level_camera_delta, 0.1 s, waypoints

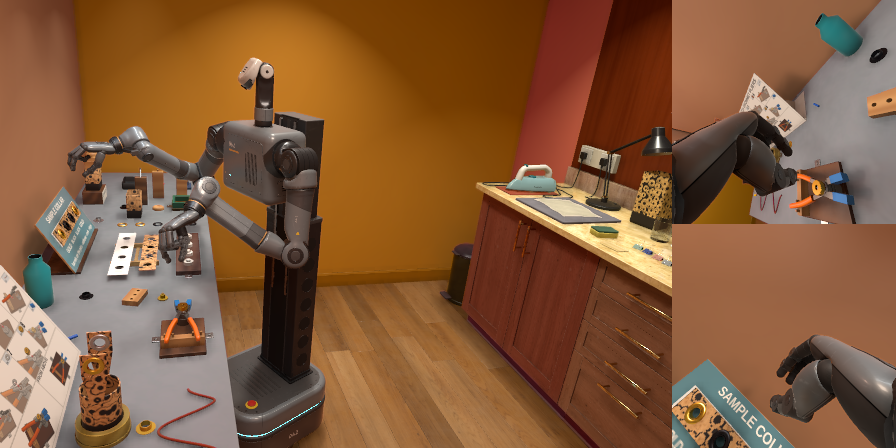R -843 500 1691, -47 82 -34, -68 -58 -46, 26, tips 16 25 124, 25 68 124, 6 68 124, -13 40 66. L -405 622 1310, 17 89 -43, 74 17 65, 8, tips 17 -29 124, 25 -63 125, 6 -44 75, -13 -40 66. Base. Camera 809, 3 34 94, 100 -9 0

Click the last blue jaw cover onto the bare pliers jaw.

R501500501500499500499t500500500i500499500m500500500r500500499 L500491500500500500499t500500500i500501499m500500499r500500499 B500500500
